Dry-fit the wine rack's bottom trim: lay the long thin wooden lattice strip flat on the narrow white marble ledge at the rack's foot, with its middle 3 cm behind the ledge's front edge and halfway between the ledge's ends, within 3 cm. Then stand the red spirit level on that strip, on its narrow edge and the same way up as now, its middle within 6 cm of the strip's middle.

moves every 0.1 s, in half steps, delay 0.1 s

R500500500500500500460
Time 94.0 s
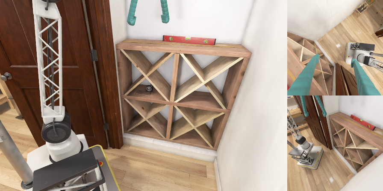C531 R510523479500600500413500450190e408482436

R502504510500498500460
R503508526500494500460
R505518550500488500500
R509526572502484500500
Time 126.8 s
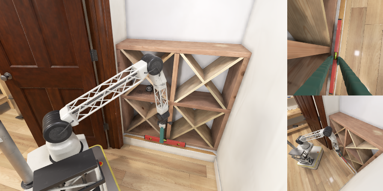C531 R552816544505597522475522406021e516589504

hold
hold
R500496500
R500500500
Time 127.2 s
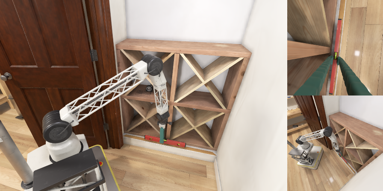C531 R552817545506597522474522406021e516590505

R500504502
R500506502
R502506502
R502506502
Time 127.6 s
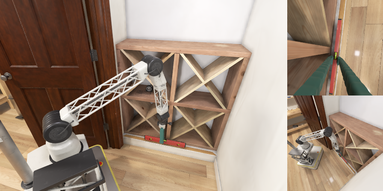C531 R552818545506597521474522406021e516591505

R500504502
R500504502
R500504500
R500504500
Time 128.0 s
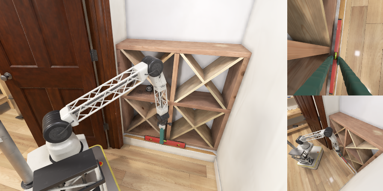C531 R552820545506597521474522406021e516593506

R502504500
R500506500
R500496500
hold
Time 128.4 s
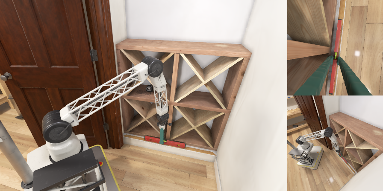C531 R552821545506597521474522406021e517594506

hold
hold
hold
hold
R500500500500500500513
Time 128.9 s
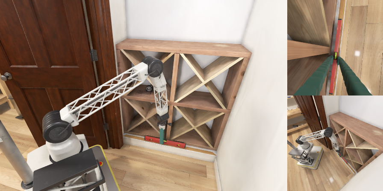C531 R552821545506597521474522406021e517593506

hold
hold
hold
hold
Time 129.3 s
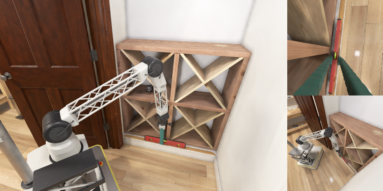C531 R552821545506598521474522406033e517594506

hold
R500488500
R500472498
R499456496
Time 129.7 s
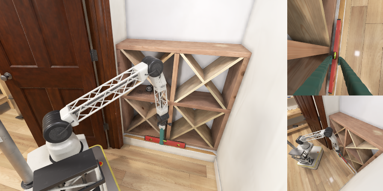C531 R552820545506597521474522406035e517593506

R499448492
R494438477500500500511
R486430454
R480422436500500502532
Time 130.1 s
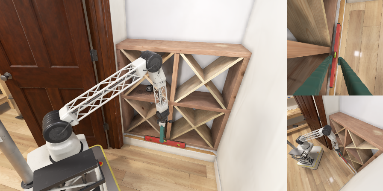C531 R551806540507597522475523406035e513579500

R477422427
R476424423498500502540
R475430427498500502540
R477442437498500502540
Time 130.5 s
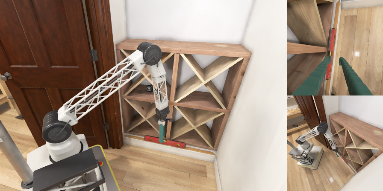C531 R548791527507597522474523406053e510566490

R480460455498500502540
R487480474498500500534
R490496490
R495500497
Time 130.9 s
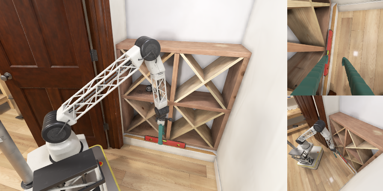C531 R545783519507597522474523406089e508556482

hold
hold
hold
hold
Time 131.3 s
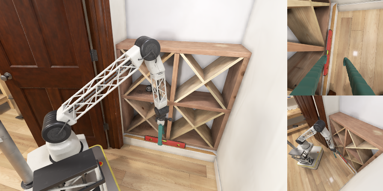C531 R545783518507597522474523406100e507556482

hold
R500502500
hold
hold
hold
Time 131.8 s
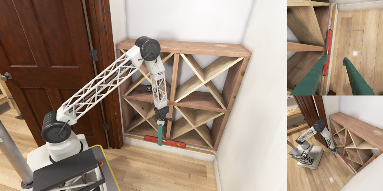C531 R545784518507597522474523406100e508556482

hold
hold
hold
hold
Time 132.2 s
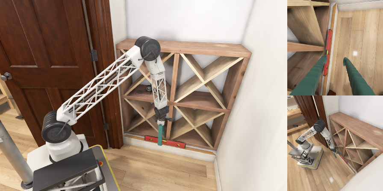C531 R545784518507597522474523406100e508556482

hold
hold
hold
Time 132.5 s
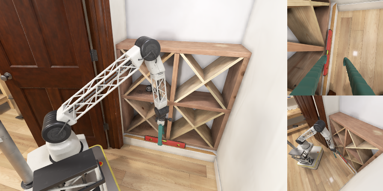C531 R545784518507597522474523406100e507556482

hold
hold
hold
hold
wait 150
done
